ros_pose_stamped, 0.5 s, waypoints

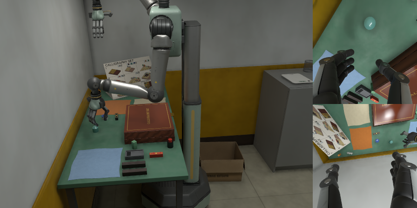R 475 -103 561, 0 0 -100, 0 100 0, 126, tips 0 -75 145, 23 74 147, 0 74 147, -23 74 147. L 457 284 120, -1 0 -100, -73 -69 1, 53, tips 0 37 145, 23 -35 147, 0 -34 147, -23 -34 147. Base. Camera 79 1654 858, 2 -91 -42, -100 -1 -4
right_pose: {position: {x: 0.4751, y: -0.1026, z: 0.5611}, orientation: {x: 0.000, y: -1.000, z: 0.000, w: 0.000}}
right_gripper: {position: 0.1261}
right_thumb: {thumb_x: 0.0000, thumb_y: -0.0753, thumb_z: 0.1451}
right_index: {index_x: 0.0230, index_y: 0.0736, index_z: 0.1467}
right_middle: {middle_x: 0.0000, middle_y: 0.0736, middle_z: 0.1467}
right_ring: {ring_x: -0.0230, ring_y: 0.0736, ring_z: 0.1467}
left_pose: {position: {x: 0.4568, y: 0.2840, z: 0.1196}, orientation: {x: 0.918, y: -0.396, z: -0.004, w: 0.002}}
left_gripper: {position: 0.0531}
left_thumb: {thumb_x: 0.0000, thumb_y: 0.0365, thumb_z: 0.1453}
left_index: {index_x: 0.0230, index_y: -0.0345, index_z: 0.1470}
left_middle: {middle_x: 0.0000, middle_y: -0.0343, middle_z: 0.1469}
left_ring: {ring_x: -0.0230, ring_y: -0.0344, ring_z: 0.1470}
base: {forward: 0.0000, left: 0.0000, turn_left: 0.000}

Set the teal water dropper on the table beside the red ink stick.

right_pose: {position: {x: 0.4751, y: -0.1032, z: 0.5610}, orientation: {x: 0.000, y: -1.000, z: 0.000, w: 0.001}}
left_pose: {position: {x: 0.5141, y: 0.2092, z: 0.0791}, orientation: {x: 0.864, y: -0.504, z: 0.001, w: 0.000}}
left_gripper: {position: 0.0536}
left_thumb: {thumb_x: 0.0000, thumb_y: 0.0369, thumb_z: 0.1453}
left_index: {index_x: 0.0230, index_y: -0.0341, index_z: 0.1471}
left_middle: {middle_x: 0.0000, middle_y: -0.0339, middle_z: 0.1469}
left_ring: {ring_x: -0.0230, ring_y: -0.0341, ring_z: 0.1470}
base: {forward: -0.0001, left: 0.0001, turn_left: 0.000}
